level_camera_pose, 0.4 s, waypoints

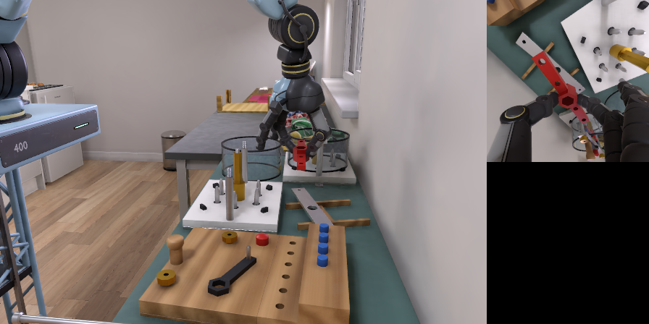R 133 230 878, 12 97 23, -77 -6 64, 27, tips 0 -27 175, 30 98 175, 0 24 178, -30 97 175. Camera 406, 0 29 96, 100 1 0
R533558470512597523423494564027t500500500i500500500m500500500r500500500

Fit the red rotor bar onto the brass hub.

R511549475513595527423493563012t500518493i500497501m500472488r500497501
